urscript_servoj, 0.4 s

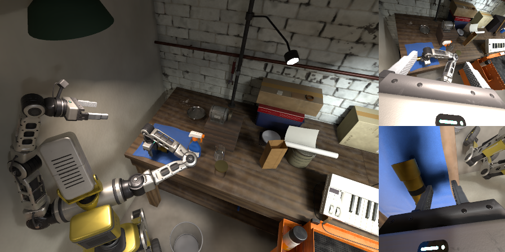R joints 89 85 -63 126 -74 111 -4, 299 -347 73, 0 0 -100, -74 67 0, 44. L joints 163 -11 -61 29 131 -89 17, 190 -170 575, 23 -81 -54, -93 -35 13, 110. Torso joints 307. Base. Camera -493 -307 1100, 65 -24 -72, -35 -94 -1
servoj([1.5553, 1.4882, -1.0982, 2.2026, -1.2941, 1.9374, -0.0717]) # right
rq_move(152) # right
servoj([2.8385, -0.1834, -1.0694, 0.5028, 2.2863, -1.5482, 0.2960]) # left
rq_move(0) # left
set_torso([0.307])
set_base([0.000, 0.000, 0.0000])

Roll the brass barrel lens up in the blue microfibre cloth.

servoj([1.4964, 1.5254, -1.1343, 2.2336, -1.3473, 1.8561, -0.0976]) # right
servoj([2.8389, -0.1842, -1.0695, 0.5011, 2.2861, -1.5489, 0.2949]) # left
set_base([0.000, 0.000, 0.0001])
